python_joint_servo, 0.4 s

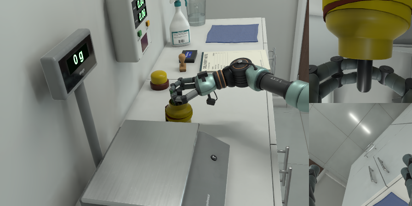R joints 57 0 58 0 -116 -90, 657 -237 204, 0 0 -100, 0 100 0, 126, tips 0 -75 146, 12 74 147, -12 74 147. L joints 9 29 80 -45 -55 -10, 578 630 123, 50 83 -23, -85 52 1, 5, tips 0 13 129, 12 -9 130, -12 -9 130. Torso joints 808. Camera -214 1089 653, 77 -38 -52, -51 -85 -12
right.servo_j([1.001, -0.001, 1.018, -0.002, -2.018, -1.571])
right.gripper.move(0.126)
right.move_thumb(0.000, -0.075, 0.146)
right.move_index(0.012, 0.074, 0.147)
right.move_middle(-0.012, 0.074, 0.147)
left.servo_j([0.159, 0.507, 1.392, -0.782, -0.959, -0.179])
left.gripper.move(0.005)
left.move_thumb(0.000, 0.013, 0.129)
left.move_index(0.012, -0.009, 0.130)
left.move_middle(-0.012, -0.009, 0.130)
torso.move(0.808)

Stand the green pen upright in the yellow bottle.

right.servo_j([1.002, 0.000, 1.017, -0.001, -2.018, -1.571])
left.servo_j([0.158, 0.507, 1.392, -0.771, -0.960, -0.184])
left.gripper.move(0.000)
left.move_thumb(0.000, 0.010, 0.128)
left.move_index(0.012, -0.007, 0.129)
left.move_middle(-0.012, -0.006, 0.128)
